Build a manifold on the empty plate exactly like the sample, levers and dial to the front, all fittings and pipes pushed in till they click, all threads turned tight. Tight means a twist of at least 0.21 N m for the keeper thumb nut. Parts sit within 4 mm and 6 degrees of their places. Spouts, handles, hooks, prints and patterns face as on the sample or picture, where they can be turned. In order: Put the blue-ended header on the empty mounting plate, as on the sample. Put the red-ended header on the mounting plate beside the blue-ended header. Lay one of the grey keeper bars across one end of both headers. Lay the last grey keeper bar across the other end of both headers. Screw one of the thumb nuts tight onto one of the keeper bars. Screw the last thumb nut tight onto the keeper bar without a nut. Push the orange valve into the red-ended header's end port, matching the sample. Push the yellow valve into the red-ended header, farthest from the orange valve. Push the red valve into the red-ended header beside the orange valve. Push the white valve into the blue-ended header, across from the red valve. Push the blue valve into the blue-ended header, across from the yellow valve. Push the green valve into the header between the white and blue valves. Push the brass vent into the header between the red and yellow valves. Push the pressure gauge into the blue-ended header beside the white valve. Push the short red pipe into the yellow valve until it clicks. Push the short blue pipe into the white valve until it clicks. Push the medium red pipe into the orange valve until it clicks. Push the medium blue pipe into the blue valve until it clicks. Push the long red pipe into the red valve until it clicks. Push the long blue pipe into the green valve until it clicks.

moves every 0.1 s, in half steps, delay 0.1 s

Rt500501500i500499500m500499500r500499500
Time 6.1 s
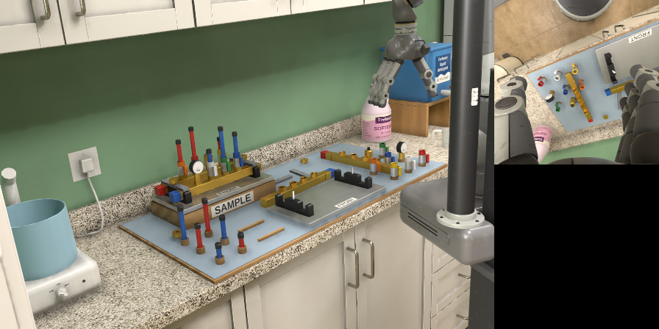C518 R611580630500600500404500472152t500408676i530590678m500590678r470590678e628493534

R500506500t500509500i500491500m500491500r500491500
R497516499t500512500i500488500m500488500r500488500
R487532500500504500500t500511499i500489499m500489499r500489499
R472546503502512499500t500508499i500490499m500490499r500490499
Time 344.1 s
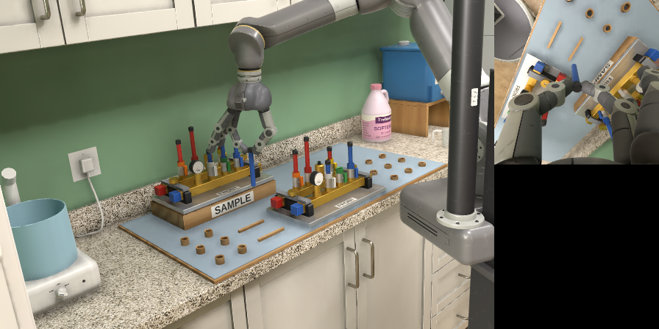C518 R499595580493600502406493533009t500483675i530599675m500516677r470597675e600506568

R594478544
R595478546
R598480547
R597480545
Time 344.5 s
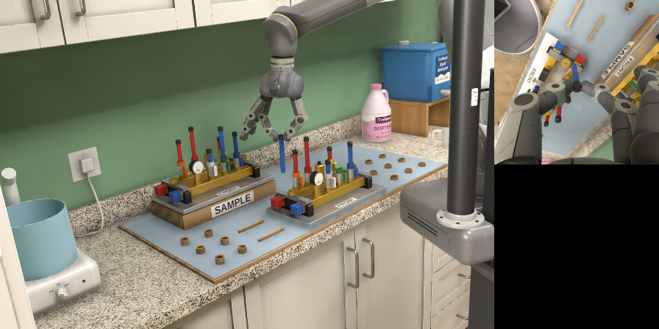C518 R520590590492600503406492532009t500483675i530595676m500516677r470595676e616497556

R594478544500500500500
R595480546
R597484545
R591494543
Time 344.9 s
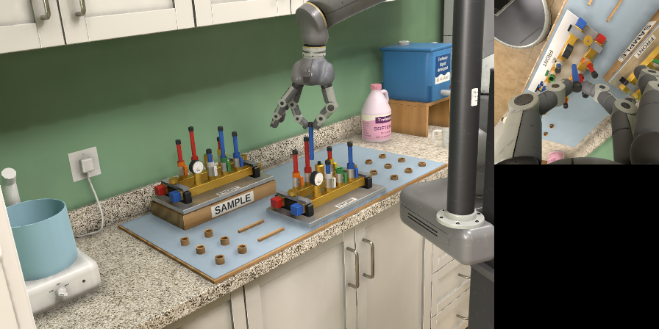C518 R541586600491600503406491532009t500483675i530595676m500516677r470595676e622494538

R572524535
R550550524
R527550513
R509534504
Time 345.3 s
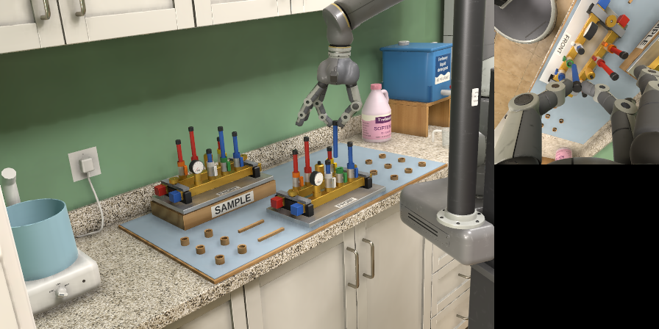C518 R557591607492600502406491532009t500483675i530595676m500516677r470595676e623493532

R499516498
hold
R500500500
hold
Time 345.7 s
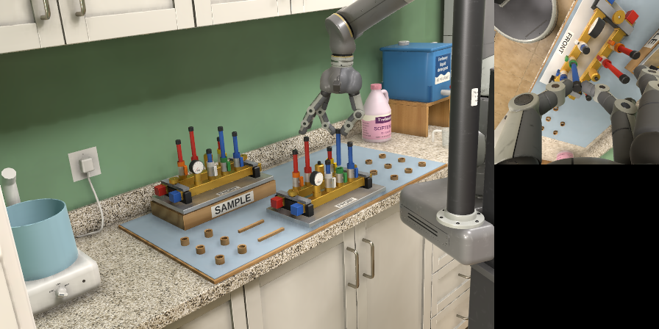C518 R558595608492600503406492532009t500483675i530595676m500516677r470595676e623493534

R500502500
R500508500
R500514500499500498500
R500518500
R500518500
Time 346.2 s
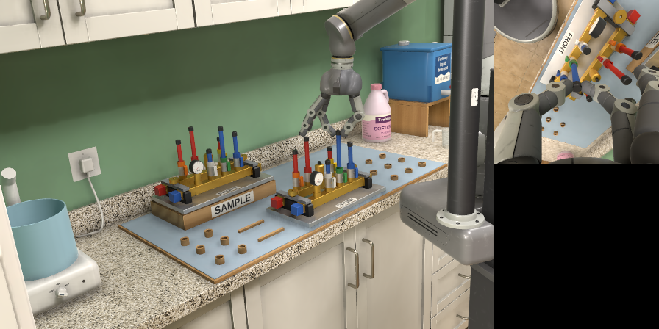C518 R558597608493600502406492533009t500483675i530595676m500516677r470595676e623493536

R500516500
R500514500
R500510500
hold
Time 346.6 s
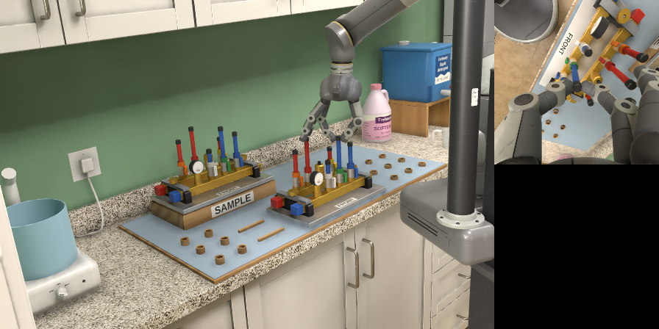C518 R558601608493600502406493532009t500483675i530595676m500516677r470595676e623494538

hold
Rt500508497m500486495
Rt500499500m500499500
Rt500498500m500501500
R501502502t500497500m500502500
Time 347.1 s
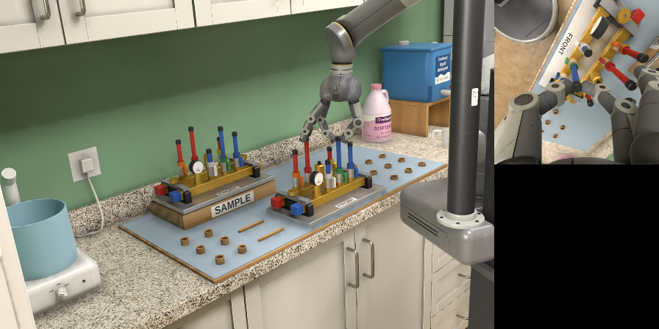C518 R558601608493600502406492532011t500483675i530595676m500517677r470595676e623493538

R501490502
R500476500
R499470498501500502500
R498472501502500504500t500499500i500505497m500501500r500505497
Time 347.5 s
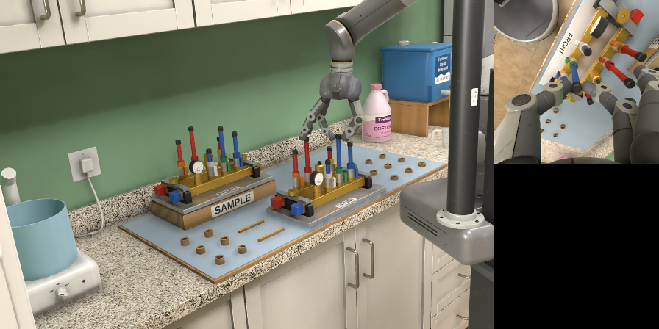C518 R558599608493600502406493532015t500480675i530595676m500518677r470595676e623493537

R499484503t500498500i500517491r500517491
R498496501t500498501i500519489m500502501r500520488
Ri500518488r500516490
Ri500512491r500512491
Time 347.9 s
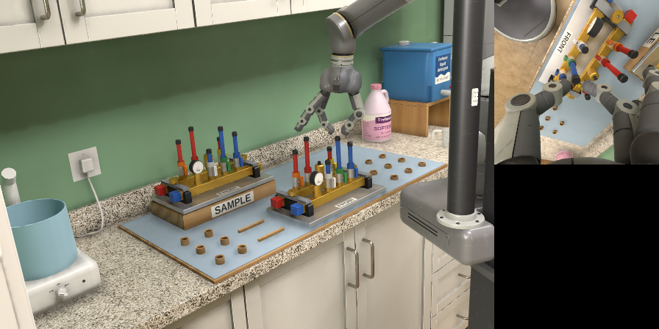C518 R558595608491600503406491532018t500478675i530609669m500519678r470609669e623493534

Rt500499500i500510492m500501500r500510492
Rt500505500i500507494m500495500r500508493
hold
Rt500505500m500495500r500502498
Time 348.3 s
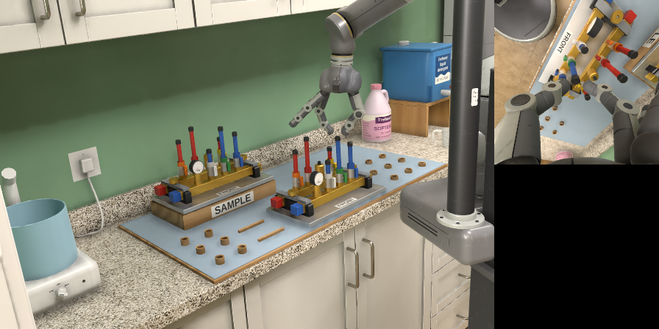C518 R558595608491600503406491532019t500478676i530622659m500520678r470623659e623493534

Rt500505500m500494500
Rt500505500m500494500
Rt500505500m500494500
Rt500505500m500494500
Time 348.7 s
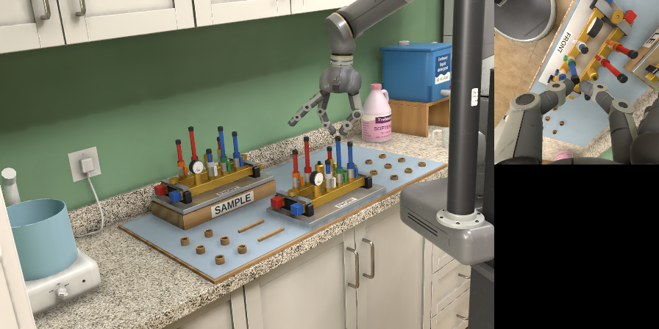C518 R558595608491600503406491532005t500484676i530624657m500513678r470625657e623493534

R502506499t500505500
R502512499t500502499m500496498
R500516500t500511495i500496503m500482491r500496503
R500518500t500514494i500493506m500478489r500493506
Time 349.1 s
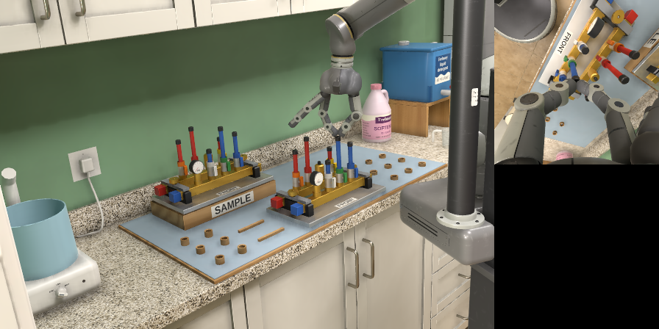C518 R558596608491600503406491532000t500488676i530624657m500509679r470625657e623493534

R502524499t500525487i500492506m500463477r500492506
R504530498t500531482i500492506m500454467r500492506
R504536498i500492506r500492506
R501536497i500492505r500492505
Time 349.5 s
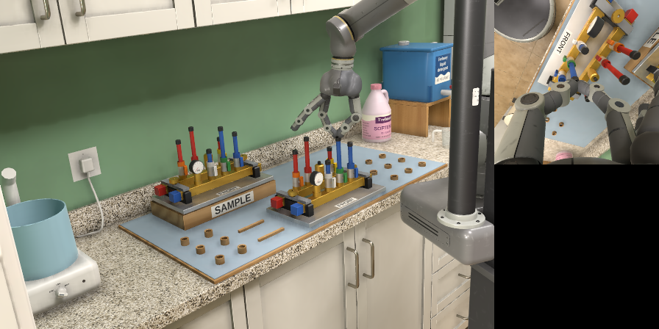C518 R558597608491599504406490532000t500491674i530616664m500508678r470616664e623493535

R501538497497500499500i500492505r500492505
Ri500492505r500492505
Ri500492505r500492505
Ri500492504r500492505
